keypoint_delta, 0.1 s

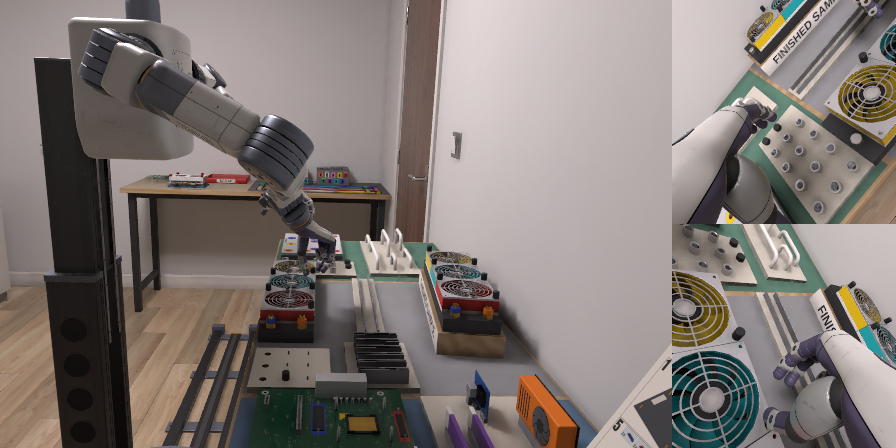R -42 389 1190, 1 100 0, 74 -1 67, 31, tips 15 24 125, 23 70 126, 6 70 125, -10 40 66, -22 40 59. L -142 326 1496, 0 100 0, -95 0 30, 96, tips 15 28 114, 21 -121 115, 4 -122 116, -12 -122 112, -28 -117 92. Base. Camera 1299, 1 22 97, 100 -3 0

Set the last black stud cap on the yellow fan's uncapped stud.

R495501447503500503497500497t500500500i500500500m500499500r500500500l501500499 L500500508501500499501500499t500500500m500500500r500501500l500498499 B500500500
